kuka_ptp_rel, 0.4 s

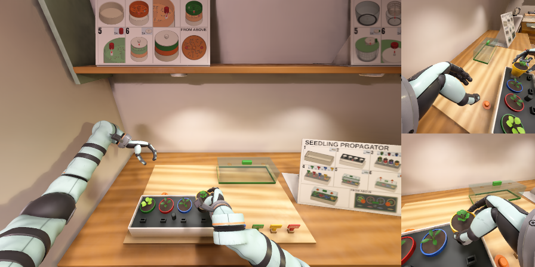R joints 29 18 -46 126 25 -110 143, 439 -12 127, 41 58 -71, 82 -57 0, 35, tips 13 6 105, 13 70 106, 5 38 52. L joints 59 37 -10 54 127 -119 30, 566 226 200, -48 -45 -76, -76 64 10, 32, tips 12 -17 104, 18 -61 105, 4 -62 105. Torso joints 302. Base. Camera 122 1 596, 86 0 -51, 0 -100 0

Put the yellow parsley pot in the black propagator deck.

R: PTP_REL {A1 -0.47, A2 2.37, A3 -2.99, A4 -2.02, A5 -3.11, A6 4.76, A7 1.57}
R: GRIP(20.1)
L: GRIP(32.3)
